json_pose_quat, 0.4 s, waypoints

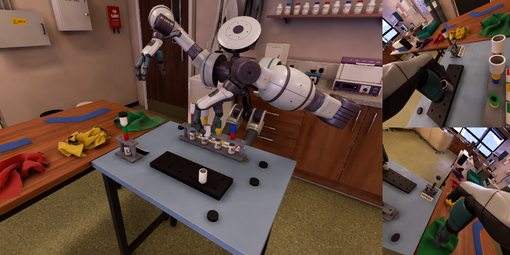R 659 -218 1152, 0 0 -100, 100 0 0, 119, tips 21 -14 152, 30 130 154, 6 130 155. L 773 179 1018, 0 -1 -100, -71 70 0, 18, tips 21 -37 153, 34 -75 155, 9 -76 154. Camera 1387 544 1374, -73 -52 -45, -59 81 1
{"right": {"position": [0.659, -0.218, 1.152], "rotation": [0.000, -0.707, -0.707, -0.001], "gripper": 0.119, "thumb": [0.021, -0.014, 0.152], "index": [0.030, 0.130, 0.154], "middle": [0.006, 0.130, 0.155]}, "left": {"position": [0.773, 0.179, 1.018], "rotation": [0.002, 0.384, -0.923, 0.002], "gripper": 0.018, "thumb": [0.021, -0.037, 0.153], "index": [0.034, -0.075, 0.155], "middle": [0.009, -0.076, 0.154]}}

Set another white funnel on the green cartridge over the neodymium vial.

{"right": {"position": [0.658, -0.218, 1.151], "rotation": [0.000, -0.707, -0.707, 0.000]}, "left": {"position": [0.685, 0.170, 1.060], "rotation": [0.012, 0.385, -0.923, 0.003], "gripper": 0.003, "thumb": [0.023, -0.056, 0.147], "index": [0.032, -0.065, 0.152], "middle": [0.009, -0.067, 0.151]}}
